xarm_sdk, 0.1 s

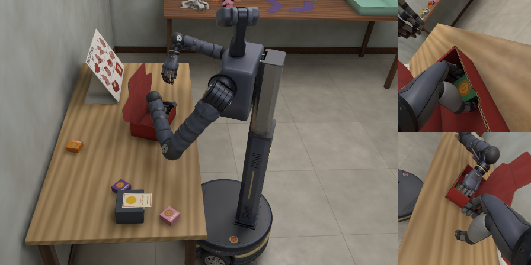R 433 -248 925, 0 3 -100, -2 100 3, 43, tips 15 17 124, 21 76 125, 4 76 125, -13 77 122, -28 78 110. L 413 -45 801, 1 0 -100, -2 100 0, 64, tips 16 -6 124, 21 -84 125, 4 -85 125, -13 -84 122, -27 -81 109. Base. Camera -214 1536 2069, 20 -75 -62, -96 -29 4
right.set_servo_cartesian([433.3, -248.0, 924.9, 178.6, 0.0, -179.1])
right.set_gripper_position(385)
right.move_thumb(15.0, 17.5, 124.2)
right.move_index(21.0, 76.0, 125.3)
right.move_middle(4.3, 75.8, 124.9)
right.move_ring(-12.6, 76.5, 121.9)
right.move_little(-28.0, 78.3, 109.5)
left.set_servo_cartesian([412.5, -45.3, 800.5, -180.0, 0.8, -178.9])
left.set_gripper_position(562)
left.move_thumb(15.6, -6.0, 124.3)
left.move_index(21.4, -84.3, 125.3)
left.move_middle(3.9, -84.6, 125.5)
left.move_ring(-13.1, -84.3, 121.6)
left.move_little(-27.3, -81.3, 109.2)
base.move(0.0, 0.0, 0.0)

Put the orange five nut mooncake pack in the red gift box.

right.set_servo_cartesian([433.3, -247.8, 925.0, 178.6, 0.1, -179.1])
right.set_gripper_position(386)
right.move_thumb(14.3, 18.0, 124.8)
right.move_index(20.9, 76.1, 125.3)
right.move_middle(4.4, 75.9, 124.9)
right.move_ring(-12.6, 75.8, 121.9)
right.move_little(-27.9, 78.5, 109.5)
left.set_servo_cartesian([412.6, -45.3, 800.6, -180.0, 0.8, -178.9])
left.set_gripper_position(625)
left.move_thumb(15.6, -4.0, 124.3)
left.move_index(21.4, -88.7, 125.3)
left.move_middle(3.9, -89.8, 125.5)
left.move_ring(-13.1, -89.5, 121.6)
left.move_little(-27.3, -88.7, 109.2)
